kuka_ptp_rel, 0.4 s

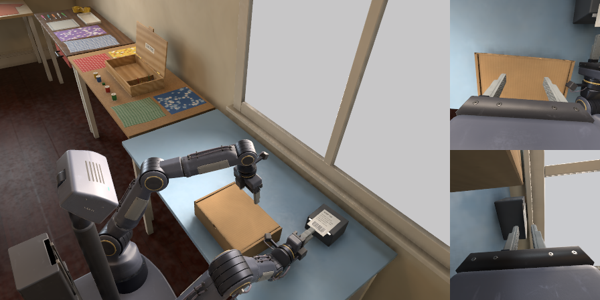R joints -6 31 -12 107 -12 -46 -96, 665 -220 76, 100 10 -3, 3 0 100, 26. L joints -43 43 -20 46 -9 93 26, 543 4 167, 17 0 -99, 0 -100 0, 80. Torso joints 264. Base. Camera -51 -619 1070, 47 62 -63, 81 -58 3

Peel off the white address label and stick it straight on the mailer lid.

R: PTP_REL {A1 0.31, A2 3.73, A3 0.20, A4 -5.48, A5 -0.16, A6 0.89, A7 0.67}
